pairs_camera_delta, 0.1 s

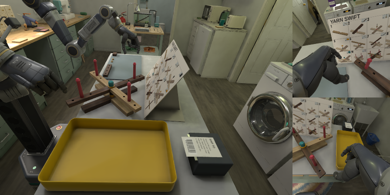R -311 -33 490, 8 52 85, 94 24 -23, 39, tips 15 9 124, 15 84 125, 7 43 74, -10 40 66, -21 39 59. L -85 -266 833, 6 97 23, -95 13 -28, 40, tips 15 -9 124, 15 -84 125, 7 -44 74, -10 -41 66, -21 -39 60. Base. Camera 1276, 6 -81 -58

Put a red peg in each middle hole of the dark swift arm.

done
